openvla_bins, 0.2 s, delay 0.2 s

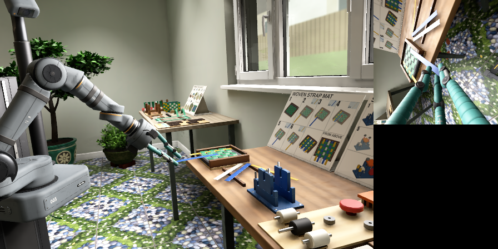R -46 134 1078, 71 59 38, 3 52 -85, 23. Base. Camera 384, -8 -98 -17

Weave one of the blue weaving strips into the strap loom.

105 126 152 128 134 130 40 128 128 128
